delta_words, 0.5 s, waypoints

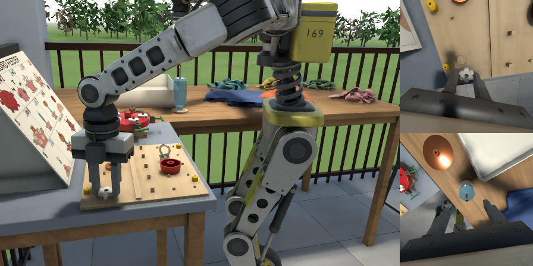R -75 116 1331, 0 100 0, 10 0 99, 76. L -184 334 599, 0 100 0, 99 0 -14, 32. Base. Camera 1163, 1 32 95, 100 -3 0

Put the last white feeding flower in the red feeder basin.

R right 0 tipaway 0 L left 7 up 43 away 81 tipaway 0 close 32 B500500500
